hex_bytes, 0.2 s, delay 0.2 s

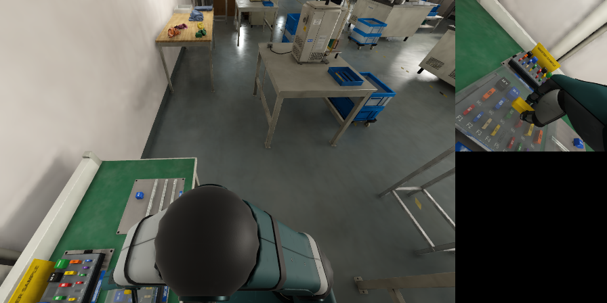R -320 693 30, 1 100 3, -100 2 -4, 10, tips 15 32 125, 21 57 126, 3 57 123. Base. Head 0 50. Camera 1613, 0 77 64, 100 0 0

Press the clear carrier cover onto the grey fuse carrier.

8037FD829800800800FFF800800800800800800800800800800800800800800
